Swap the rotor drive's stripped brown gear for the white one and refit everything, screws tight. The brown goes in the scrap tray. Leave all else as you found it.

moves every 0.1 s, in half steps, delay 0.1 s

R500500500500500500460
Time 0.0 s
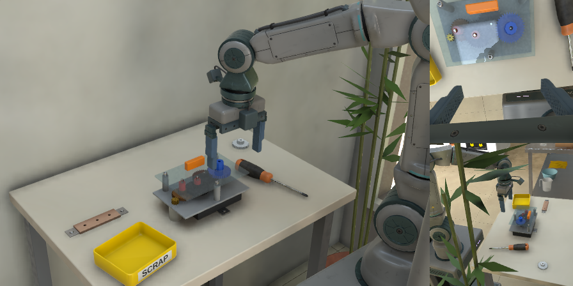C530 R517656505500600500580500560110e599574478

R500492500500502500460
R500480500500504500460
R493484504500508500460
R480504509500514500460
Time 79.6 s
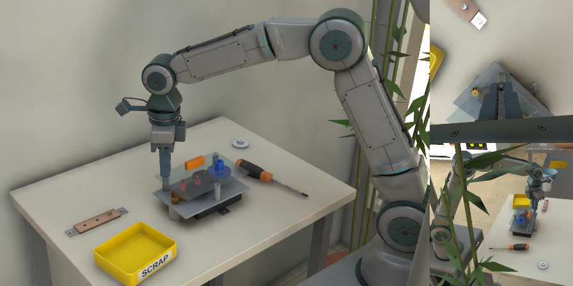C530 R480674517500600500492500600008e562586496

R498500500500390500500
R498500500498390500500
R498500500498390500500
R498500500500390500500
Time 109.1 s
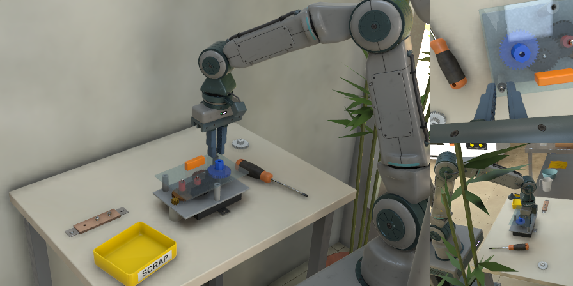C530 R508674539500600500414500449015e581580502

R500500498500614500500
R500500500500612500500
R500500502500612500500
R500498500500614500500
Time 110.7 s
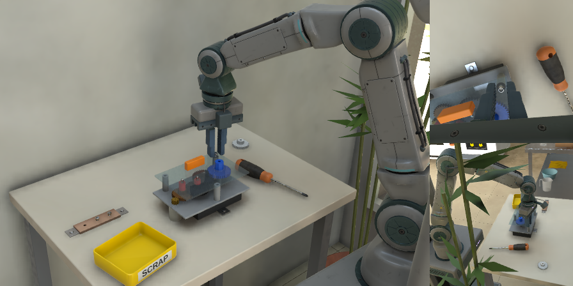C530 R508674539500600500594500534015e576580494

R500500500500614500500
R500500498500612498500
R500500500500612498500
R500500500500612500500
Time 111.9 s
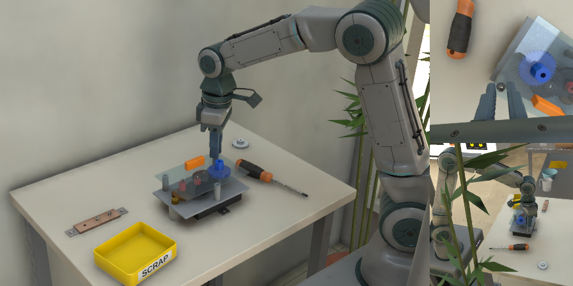C530 R508674539500600500475500403015e573580489

R500500500500492500485
R500500500500454500500
R500500500500412502500
R500500500500392502500
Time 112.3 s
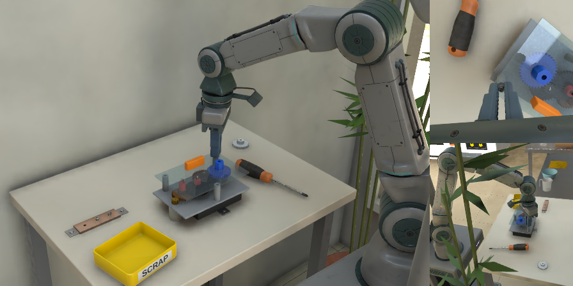C530 R508674539500600500488500401008e573580490

R500500500500388502500
R500500500500386500500
R500500500500386500500
R500500500500388500500
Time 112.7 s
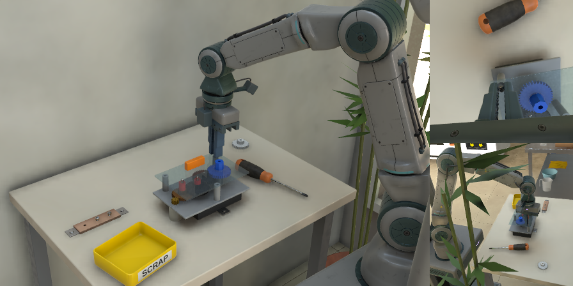C530 R508674539500600500564500424008e575580492

R500500500500388502500
R500500500500388502500
R502500500500388500500
R502500500500386500500
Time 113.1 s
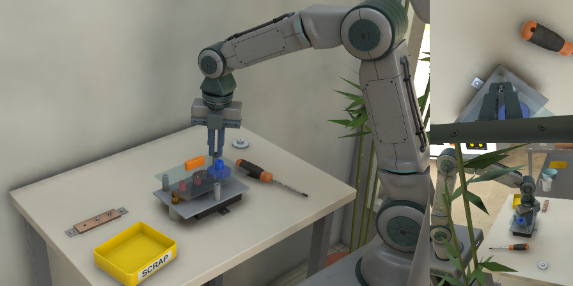C530 R508674539500600500600500496008e576580493

R502500500500386500500
R502500500500388500500
R502500500500388500500
R502500500500388500500
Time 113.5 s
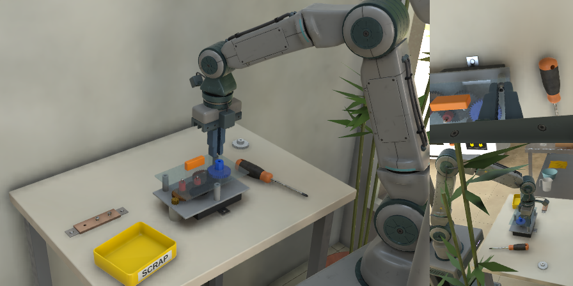C530 R508674539500600500570500571008e578580495

R502500500500386500500
R502500500500386500500
R502500500500388500500
R502500500500388500500
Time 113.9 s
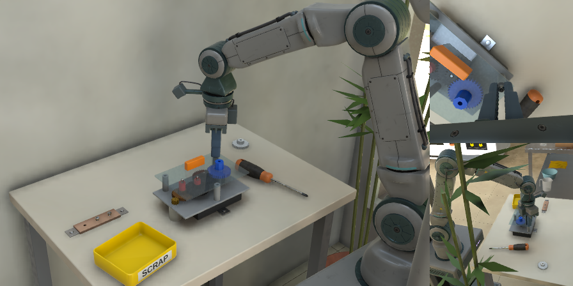C530 R508674539499600500494500600008e579580497

R502500500500388500500
R502500500500386500500
R502500500500386500500
R502500500500388500500
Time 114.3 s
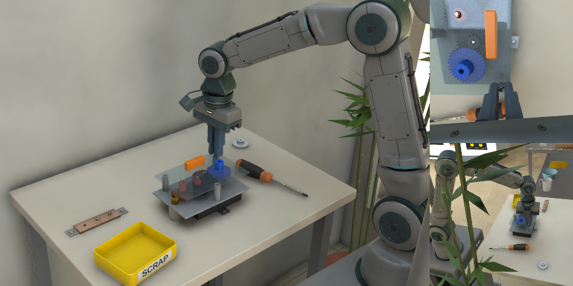C530 R508674539500600500422500563008e580580499

R502500500500388500500
R502500500500388500500
R502502500500388500500
R502502500500386500500
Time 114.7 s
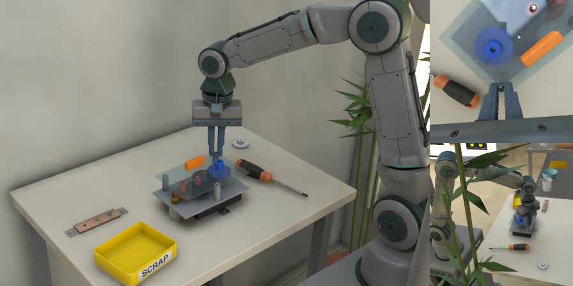C530 R508673539500600500401500485008e581580501

R502502500500402500510
R502502500500480500507
R502502500500562498500
R500498500500604500500
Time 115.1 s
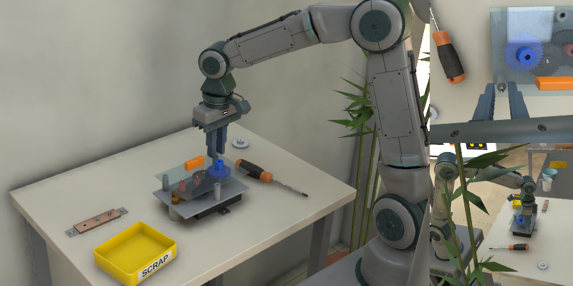C530 R509674539500600500424500435016e582580502

R500498500500614500500
R500500500500614500500
R500500500500612500500
R500500500500612500500
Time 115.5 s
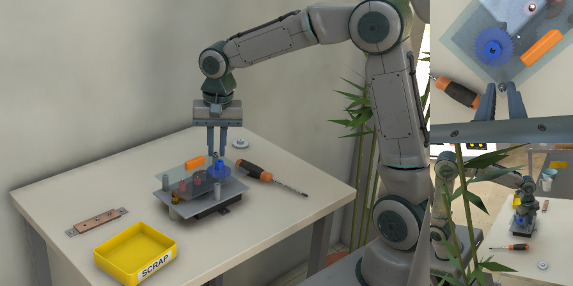C530 R509674539500600500400500509015e581580500

R500498500500612498500
R500500502500614498500
R500500500500614500500
R500500500502612500500e492498484
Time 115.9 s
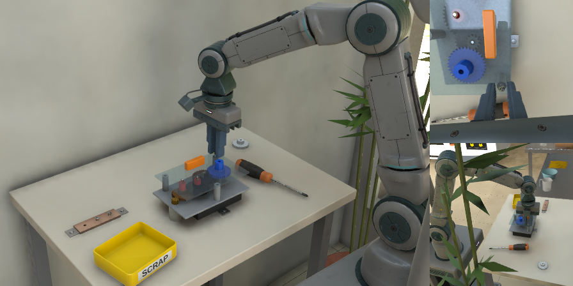C530 R508674539500600499439501580015e579580499

R500500500500612498500
R500500500500612500500
R502500501500614500500
R500498500500612500500
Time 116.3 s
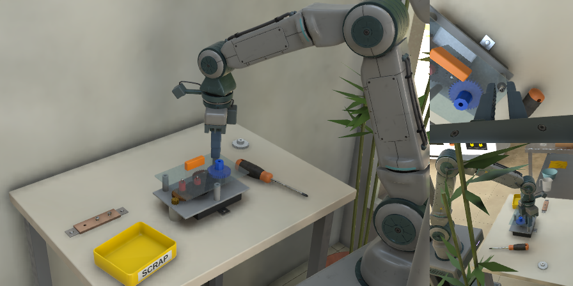C530 R508674539500600500518500598015e578580496

R498500500500612498500
R500500500500614498500
R502500500500614500500
R502500500500612500500
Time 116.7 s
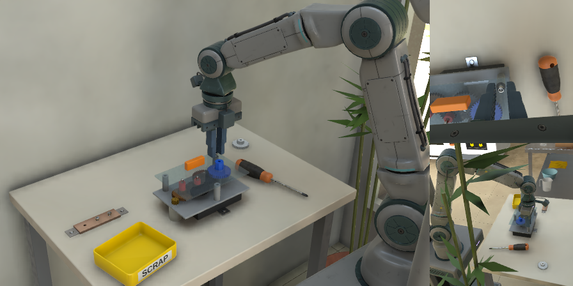C530 R508674539500600500585500553015e577580494

R500500500500612500500
R498500500500612500500
R500500500500612500500
R500500500500612498500
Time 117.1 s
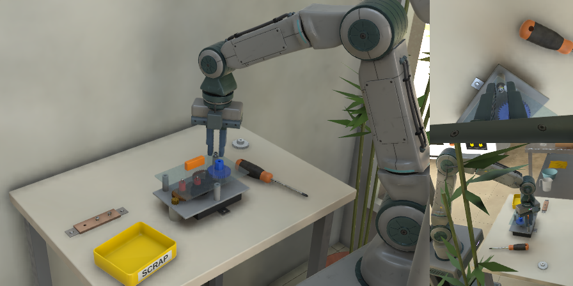C530 R508674539500600500596500473015e576580493

R500500500500614498500
R500500500500614500500
R502500500500612500500
R500500500500612500500
